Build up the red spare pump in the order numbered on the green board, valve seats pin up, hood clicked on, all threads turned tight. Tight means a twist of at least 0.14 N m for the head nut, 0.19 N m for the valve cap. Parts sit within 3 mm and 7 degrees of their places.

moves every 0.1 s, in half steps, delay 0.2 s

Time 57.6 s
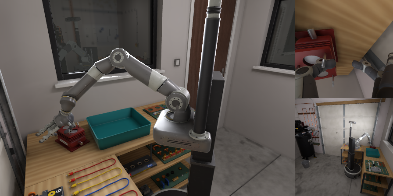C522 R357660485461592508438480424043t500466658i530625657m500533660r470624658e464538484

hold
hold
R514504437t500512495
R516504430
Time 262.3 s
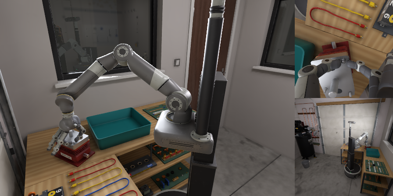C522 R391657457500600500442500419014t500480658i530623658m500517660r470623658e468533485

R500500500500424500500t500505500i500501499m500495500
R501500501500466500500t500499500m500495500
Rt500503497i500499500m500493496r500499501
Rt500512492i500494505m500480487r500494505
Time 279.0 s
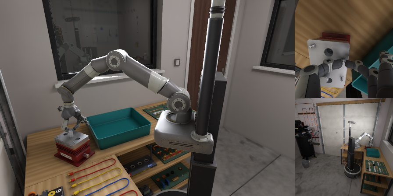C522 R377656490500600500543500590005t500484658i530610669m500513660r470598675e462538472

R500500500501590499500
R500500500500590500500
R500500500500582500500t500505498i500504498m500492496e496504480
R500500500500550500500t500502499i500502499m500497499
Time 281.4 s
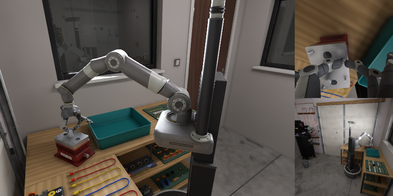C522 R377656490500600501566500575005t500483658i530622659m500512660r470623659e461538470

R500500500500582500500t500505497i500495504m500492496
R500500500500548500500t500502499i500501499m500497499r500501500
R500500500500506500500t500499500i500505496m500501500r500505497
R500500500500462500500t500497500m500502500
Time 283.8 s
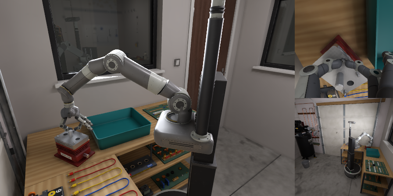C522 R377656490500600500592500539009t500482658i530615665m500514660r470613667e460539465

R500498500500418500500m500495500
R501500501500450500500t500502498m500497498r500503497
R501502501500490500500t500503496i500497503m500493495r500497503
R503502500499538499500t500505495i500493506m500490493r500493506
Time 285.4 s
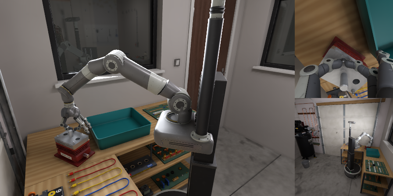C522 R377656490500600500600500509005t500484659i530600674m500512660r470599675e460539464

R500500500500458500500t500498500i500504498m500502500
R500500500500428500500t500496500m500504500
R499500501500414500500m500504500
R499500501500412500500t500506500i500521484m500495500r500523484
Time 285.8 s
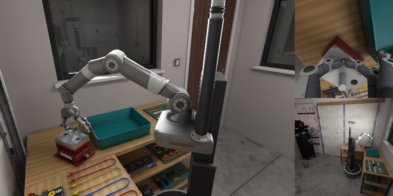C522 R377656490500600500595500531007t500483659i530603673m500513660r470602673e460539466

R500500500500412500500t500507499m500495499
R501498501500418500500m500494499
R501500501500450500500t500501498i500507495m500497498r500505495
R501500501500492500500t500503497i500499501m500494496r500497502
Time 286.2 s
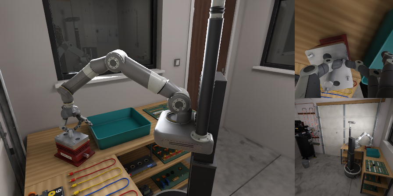C522 R377656490500600500561500579006t500484659i530618662m500513661r470619662e461539470

R501500501500538500500t500504497i500494505m500493496r500493506
R501500499500574500500t500506497i500490508m500492496r500493505
R501500499500588500500i500494505r500492506e496502480
R501500499500590500500t500507496i500497502m500491495r500492506
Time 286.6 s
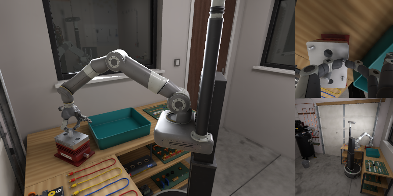C522 R377656490500600500560500580005t500484659i530617664m500512660r470620661e461539469

R500500500500590500500i500499501m500490495r500492505
R500500500500584500500t500505497m500492496r500495503
R500500500500550500500t500502499m500497499r500501499
R500500500500506500500t500499500i500501500m500501500r500506496
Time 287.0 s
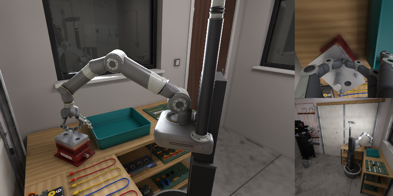C522 R377656490500600500595500531005t500484659i530611668m500512660r470611667e460539465

R500500500500460500500t500497500m500502500
R500500500500426500500t500496500m500504500
R500500503500414500500i500503498m500504500r500503498
R499500501500412500500t500506499i500514489m500495499r500511492
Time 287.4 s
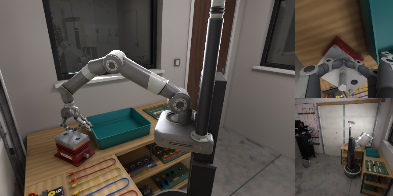C522 R377656490500600500597500523007t500483659i530611668m500513660r470613665e460539464

R500500500500412500500m500495499
R500500500500418500500m500495500
R501500501500450500500t500501499m500498499r500501499
R501500501500490500500t500503497i500498501m500494496r500498502e502498511
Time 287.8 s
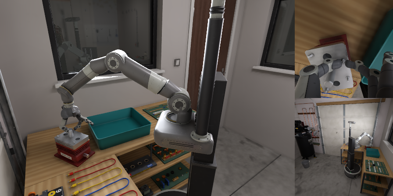C522 R377656490500600501561500579007t500483659i530621661m500513661r470623658e461539470

R501500501500538500500t500505496i500493506m500491495r500493506
R501500499499574501500t500506496i500493506m500491495r500493506
R501500499500588500500t500507496i500492506m500490495r500492506
R501500499499590499500i500492506r500492506
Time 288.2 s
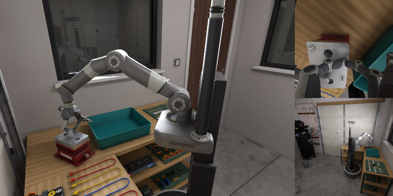C522 R377656490500600501553500585005t500484658i530621660m500512660r470623659e461538471

R501500499500590500500i500492506r500492506
R500500500500582500500t500505497i500495503m500493496r500495503
R500500500500548500500t500502499i500501499m500497499r500501499
R500500500500508500500t500499500i500505496m500501500r500505496
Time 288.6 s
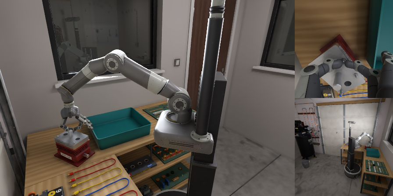C522 R377656490500600500595500531005t500484658i530612667m500512660r470613667e460539465

R500500500500462500500t500498500m500502500
R500500500500426500500t500496500i500503498m500504500
R499500501500412500500t500497500i500503498m500504500r500503498
R499500501500410500500t500506500i500510492m500495500r500510492e506498534
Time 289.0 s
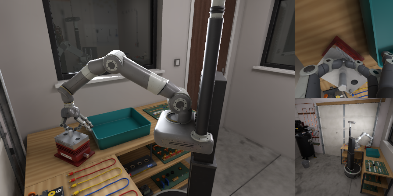C522 R377656490500600500597500523006t500483658i530614666m500513660r470614665e460539464

R501500501500412500500t500507499m500495500
R501498501500420500500m500495500
R501500501500452500500t500502498m500497498r500502498
R501502501500490500500t500503497i500497503m500494496r500497503
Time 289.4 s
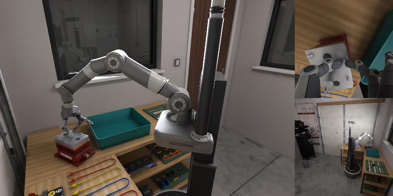C522 R377656490500600500561500580006t500484659i530622659m500513661r470623659e461539471

R501502501500536500500t500504496i500493506m500493495r500493506
R501500499500574500500t500506497m500492496r500493506
R501500499500590500500i500492506m500492496r500492506
R501500499500590500500t500507496i500492506m500491495r500492506
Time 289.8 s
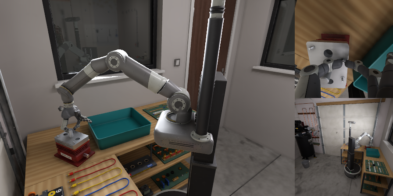C522 R377656490500600500553500585005t500484658i530622660m500512660r470622659e461539471

R501500499500590500500t500507496i500492506m500490494r500492506
R501500499500582500500t500505497i500495503m500492496r500495503
R500500500500548500500t500502499i500502499m500497499r500501499e498502491
R500500500500508500500t500499500i500505496m500501500r500505496
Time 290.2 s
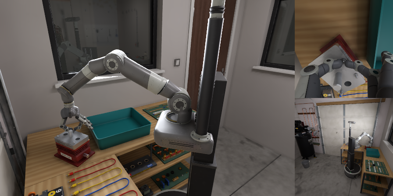C522 R377656490500600500595500531005t500484659i530612667m500512660r470612667e460539465

R500500500500462500500t500497500m500502500
R500500500500426500500t500496500i500503498m500504500
R499500501500412500500t500496500i500501499m500504500
R500498503500410500500t500506499i500514489m500495499r500510492
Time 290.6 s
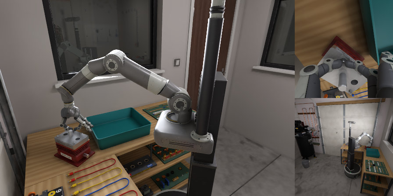C522 R377656490500600500597500522006t500483659i530612667m500513660r470614665e460539465

R500500500500412500500m500495499
R500500500500420500500m500495500
R500500500500450500500t500501499m500498499
Rt500503497i500501499m500494496r500497502
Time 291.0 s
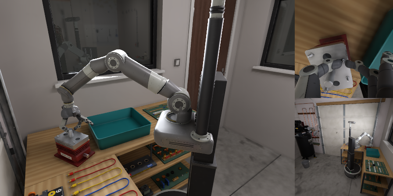C522 R377656490500600500561500579007t500483659i530619662m500513660r470622659e461538470

R501500501t500505496i500496503m500491494r500493506
Ri500492506m500490494r500493506
R500500500500506500500t500506496i500492506r500492506
R500500500500538500500i500495504r500492506
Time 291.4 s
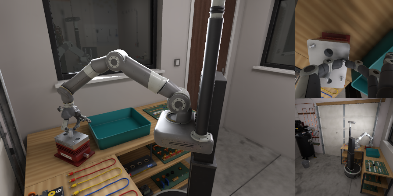C522 R377656490500600500542500591005t500484658i530620661m500513660r470621660e461538472

R501500501500574500500i500498501r500492506e498500486
R501500499500588500500r500492505
R501500499500590500500r500492505
R501500499500590500500i500502498r500492505
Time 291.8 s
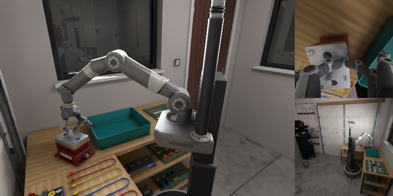C522 R377656490500600500567500575005t500484658i530608670m500513660r470612667e461539470

R500500500500582500500t500505497i500504498m500492496r500495503
R500500500500548500500t500502499i500502499m500497499r500501499
R500498500500506500500t500499500m500501500r500505497
R500500500500462500500t500498500m500502500r500505497
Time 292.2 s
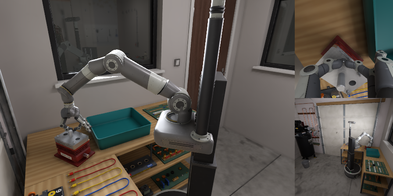C522 R377656490500600500599500516005t500484658i530603673m500513660r470603673e460539464

R500500500500426500500t500496500m500504500
R500500503500412500500t500497500i500501500m500504500r500502499
R499498501500412500500t500505500i500519485m500495500r500517487
R500500500500412500500m500495500r500517487
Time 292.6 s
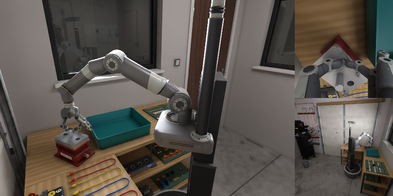C522 R377656490500600500592500538009t500482658i530605672m500514660r470607670e460539466

R500500500500418500500m500495500e507498532
R501500501500450500500t500501498m500498498
R501500501500490500500t500503497i500504497m500494496r500498502
R501500501500538500500t500505496i500499501m500491495r500493506
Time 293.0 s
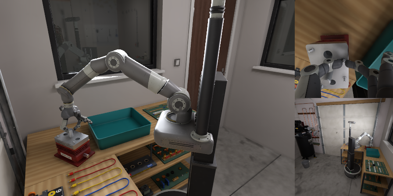C522 R377656490500600500548500588006t500484659i530619662m500513661r470623658e461538472

R501500499500574500500t500507496i500494505m500491495
R501500499500588500500i500491507r500492506
R501500499500590500500i500491507r500492506
R500500500500590500500i500493505r500492506
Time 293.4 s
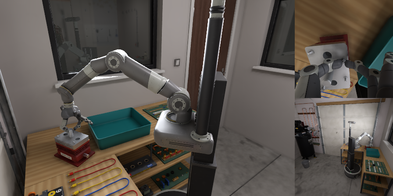C522 R377656490500600500566500575005t500484659i530619662m500512660r470619662e461538470

R500500500500584500500t500505497i500497502m500493496r500495503
R500500500500548500500t500502499i500502499m500497499r500502499
R500500500500506500500t500499500i500504497m500501500r500505496
R500500500500462500500t500497500m500502500
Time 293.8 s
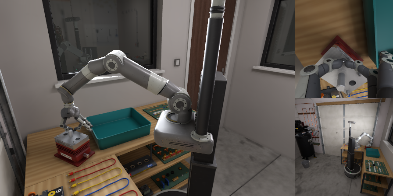C522 R377656490500600500599500516005t500484659i530610669m500512660r470610668e460539464

R500500500500426500500t500496500m500504500r500503497
R499500501500412500500t500497500i500504497m500504500r500504497e506496534
R499500501500412500500t500506499i500514488m500495500r500514489
R500498503500412500500m500495500
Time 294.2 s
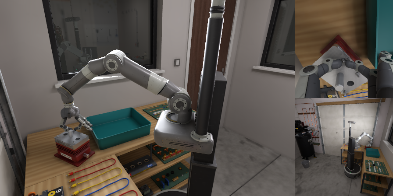C522 R377656490500600500592500539009t500482659i530610669m500514660r470611668e460539465

R500498500500418500500i500512490m500495500
R501500501500450500500t500501499m500498499
R501500501500490500500t500503497i500504497m500494496r500501499
R503502500500538500500t500505496i500497502m500491494r500496504
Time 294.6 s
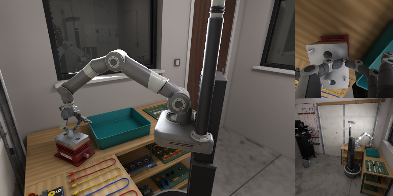C522 R377656490500600501548500588006t500484659i530619662m500513661r470622659e461538472

R501500499500574500500t500506496i500492506m500490494r500492507
R501500499500588500500i500492506r500490508
R501500499500590500500t500507496i500492506
R501500499500590500500i500492505r500493505
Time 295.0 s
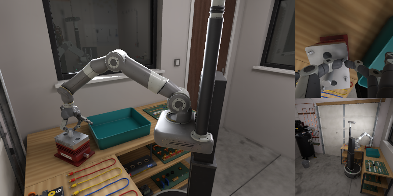C522 R377656490500600501566500575005t500484658i530618662m500512660r470619662e461539470

R501500499500584500500t500505497i500495503m500492496r500497502e497504481
R500500497500548500500t500502499i500502499m500497499r500501499
R500500500500506500500t500499500i500506496m500501500r500504497
R500500500500460500500t500497500m500502500r500504497
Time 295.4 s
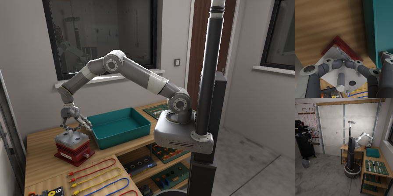C522 R377656490500600500599500516005t500484658i530609669m500512660r470610669e460539464

R500500500500426500500t500496500m500504500
R500500503500414500500t500497500i500502498m500504500r500502498
R500500503500412500500t500506500i500510492m500495500r500511491
R499498499500412500500i500510492m500495500
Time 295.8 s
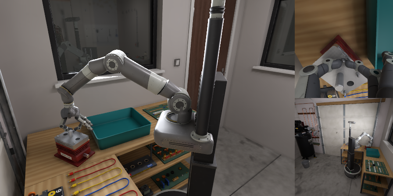C522 R377656490500600500592500539009t500482658i530614665m500514660r470614666e460539466

R500498500500418500500m500495500
R501500501500450500500t500501498m500497498
R501502501500490500500t500503497i500497502m500494496r500499501
R501502501500538500500t500505496i500493506m500491494r500494505
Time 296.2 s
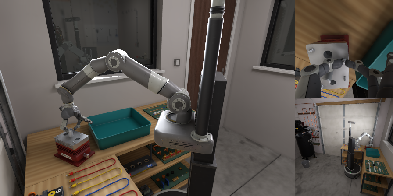C522 R377656490500600501548500588005t500484660i530624658m500513661r470624658e461538472

R500500500499574501500t500506496i500492506m500490494r500491508
R500500500500588500500i500492506r500492507
R500500500500590500500i500492506r500492506e494504478
R500500500500590500500i500492505r500492506
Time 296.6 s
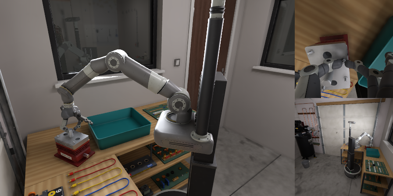C522 R377656490500600500566500575005t500484659i530618662m500512660r470619662e461538470

R500500500500584500500i500492505
R500500500500550500500i500492505r500498501
R500500500500516500500i500492505
Ri500492505
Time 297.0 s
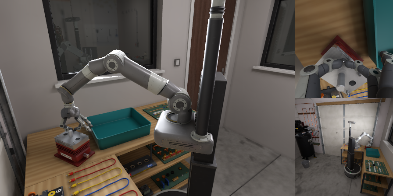C522 R377656490500600500599500516005t500484659i530609669m500512660r470609670e460539464

Ri500491504r500497502
R499500501500498500500t500505497i500495502m500493496
R499500501500496500500t500502499i500502499m500497499r500499501
R500500500500490500500t500499500i500506497m500501500r500502499
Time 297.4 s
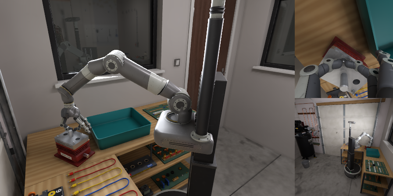C522 R377656490500600500600500508005t500484659i530599674m500512660r470607670e460539463

R500500500500460500500t500497500m500502500
R499500501500428500500t500496500m500504500
R500500503500414500500r500501499
R500500500500412500500t500506500i500523484m500495500r500517486
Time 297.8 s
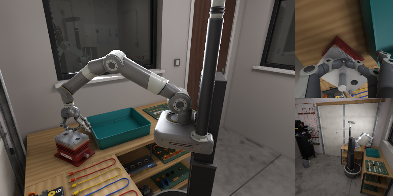C522 R377656490500600500597500523007t500483658i530601673m500513660r470608671e460539465

R500500500500412500500m500495500
R500498500500418500500t500506499m500494499r500516487
R501500501499450499500t500502498i500506495m500497498
R501502501499490499500t500503497i500498502m500494496r500504497e501502513
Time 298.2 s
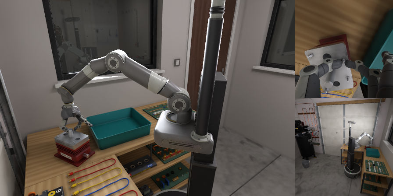C522 R377656490500600501561500579006t500483659i530619662m500513661r470616665e461539470

R501502501500538500500t500504496i500493506m500493495r500498501
R501500499500574500500t500505497m500492496r500495504
R501500499500588500500t500506497i500492506m500492496r500492506
R501500499500590500500t500507496i500492506m500491495r500492506
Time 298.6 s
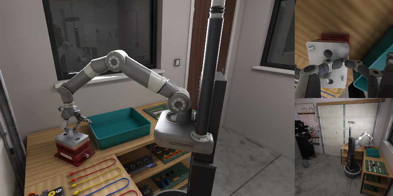C522 R377656490500600500553500585005t500484658i530622660m500512660r470621660e461539472

R501500499500590500500i500492506m500490495r500492506
R500500500500582500500t500505497i500495503m500492496r500495503
R500500500500548500500t500502499i500502499m500497499r500501499
R500500500500508500500t500499500i500505496m500501500r500505496
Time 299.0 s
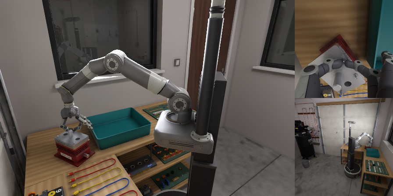C522 R377656490500600500595500531005t500484659i530612667m500512660r470612667e460539465

R500500500500462500500t500498500m500502500
R500500500500426500500t500496500i500503497m500504500
R499500501500412500500m500505500r500502499e507496532
R499500501500410500500t500506499i500514489m500495499r500510492
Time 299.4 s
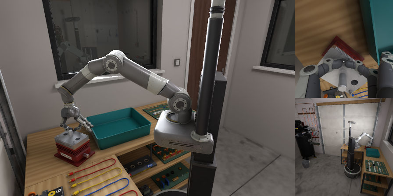C522 R377656490500600500597500523006t500483659i530613667m500513660r470614666e460539464

R500500500500412500500t500507499m500495499
R500500500500420500500m500495500
R501500501500452500500t500501499m500498499
R501500501500490500500t500503497i500501499m500494496r500498502
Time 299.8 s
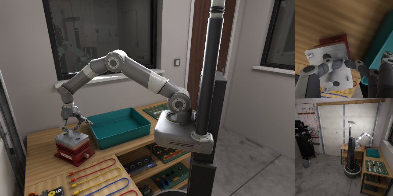C522 R377656490500600500561500580007t500484659i530619662m500514660r470622660e461539471

R501500501500536500500t500505496i500496503m500491494r500493506
R503500500500574500500t500506496i500492507m500491495
R501500499500590500500i500491507r500492506e497500479
R501500499500590500500i500494505r500492506
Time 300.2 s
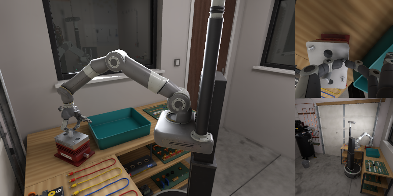C522 R377656490500600500553500585005t500484658i530620661m500513660r470622660e461539471

R501500499500588500500i500495503r500492506
R501500499500582500500t500505497i500497502m500493496r500495503
R500500500500550500500t500502499i500502499m500498499r500501499
R500500500500508500500t500499500i500506496m500501500r500505496
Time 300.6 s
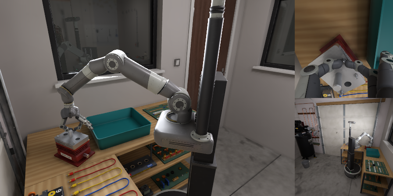C522 R377656490500600500595500531005t500484658i530610669m500513660r470612667e460539466

R500500500500460500500t500497500m500502500
R500500500500426500500t500496500m500504500
R500498503500414500500
R499498501500412500500t500506499i500512489m500495500r500510492
